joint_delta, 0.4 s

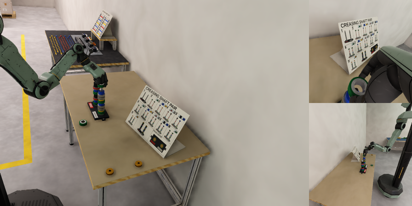R joints -54 23 95 -40 -103 88, 528 397 258, 20 22 -96, 73 -68 0, 26, tips 18 25 149, 19 86 150, 8 54 76, -13 52 67. Torso joints 787. Base. Camera 499 -972 947, 25 82 -51, 97 -22 13

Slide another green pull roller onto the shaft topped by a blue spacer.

R501492474505529522485t502523495i503477494m500500500r500500500 B500500500
